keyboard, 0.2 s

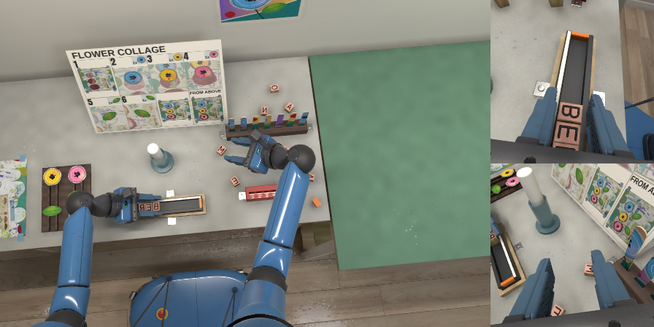R -31 1223 344, -76 59 27, 34 0 94, 44. L -260 1331 204, 76 65 8, 10 1 -99, 36. Base. Camera 1383, 0 97 24, 100 0 0

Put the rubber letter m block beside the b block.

R> a1 f2 e1 L> r2
